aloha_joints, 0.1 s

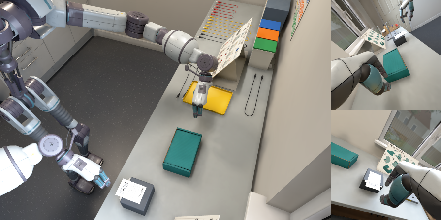R joints 65 68 -77 132 11 -71 89, 578 -257 937, 25 1 -97, 96 -17 24, 20, tips 21 30 153, 22 86 155, 9 55 93. L joints 81 38 -66 61 108 -67 -68, 829 235 927, 3 -10 -99, -21 97 -10, 8, tips 21 -38 153, 23 -78 155, 9 -54 93. Torso joints 522. Base. Camera 971 -491 1878, -24 56 -79, 92 38 -1
[1.409, 0.666, -1.153, 1.059, 1.889, -1.163, -1.195, 0.07, 0.021, -0.038, 0.153, 0.023, -0.078, 0.155, 0.009, -0.054, 0.093, 1.141, 1.188, -1.337, 2.312, 0.188, -1.232, 1.546, 0.16, 0.021, 0.030, 0.153, 0.022, 0.086, 0.155, 0.009, 0.055, 0.093, 0.522, 0.000, 0.000, 0.000]

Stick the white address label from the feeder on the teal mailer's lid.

[1.411, 0.661, -1.154, 1.052, 1.888, -1.165, -1.196, 0.07, 0.021, -0.038, 0.153, 0.023, -0.078, 0.155, 0.008, -0.054, 0.092, 1.142, 1.188, -1.337, 2.307, 0.192, -1.228, 1.544, 0.17, 0.021, 0.030, 0.153, 0.022, 0.086, 0.155, 0.009, 0.054, 0.093, 0.522, -0.001, 0.000, -0.001]
